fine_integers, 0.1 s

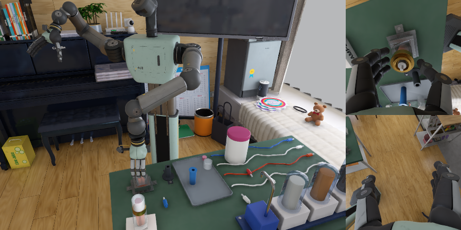R 360 -492 544, 68 -6 -73, 18 -95 24, 126, tips 0 -75 145, 23 74 147, 0 74 147, -23 74 147. L 621 97 107, 3 1 -100, -98 -20 -3, 62, tips 0 40 145, 23 -39 147, 0 -39 147, -23 -38 147. Base. Camera 1361 438 838, -85 -21 -48, -23 97 -1
35954,-49237,54396,27538,3911,10647,12610,0,-7531,14509,2303,7364,14674,0,7364,14674,-2303,7364,14674,62103,9655,10717,-24177,19666,-317,6191,0,4038,14485,2303,-3852,14683,0,-3923,14710,-2303,-3798,14652,0,0,0

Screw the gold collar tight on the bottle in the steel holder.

35948,-49211,54388,27534,3919,10634,12610,0,-7528,14510,2303,7360,14675,0,7360,14675,-2303,7360,14675,62086,9641,10726,-26005,17130,-273,4453,0,3022,14484,2303,-2834,14683,0,-2906,14710,-2303,-2779,14651,4,-4,-2
